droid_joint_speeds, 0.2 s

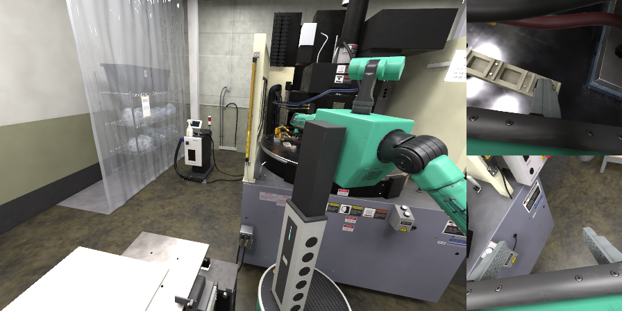R joints 25 43 -20 127 -144 82 34, 589 -261 1128, 70 17 -69, 16 -98 -8, 110. L joints 61 78 -81 36 -117 41 58, 436 1046 1049, 13 71 -70, 98 -20 -1, 0. Torso joints 784. Base. Camera -696 -698 1544, 24 91 -35, 97 -24 5

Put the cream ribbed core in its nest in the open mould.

[0.00, 0.00, 0.00, -0.01, 0.00, 0.00, 0.00, 0.00, -0.14, 0.34, 0.05, 0.50, 0.50, -0.09, -0.57, 1.00, 0.000, 0.000, 0.000, 0.00]
